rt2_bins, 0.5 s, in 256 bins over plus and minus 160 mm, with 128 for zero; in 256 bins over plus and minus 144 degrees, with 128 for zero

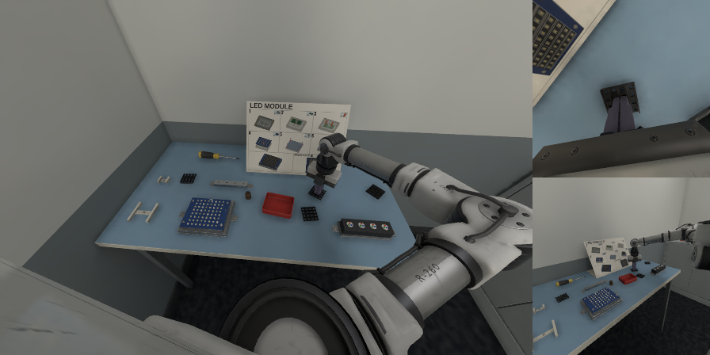R 744 -42 21, 0 -1 -100, -33 -94 0, 1. Base. Camera 247 23 578, 66 20 -72, 29 -96 0

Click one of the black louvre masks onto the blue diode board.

0 108 165 165 128 128 147 255 128 128 128
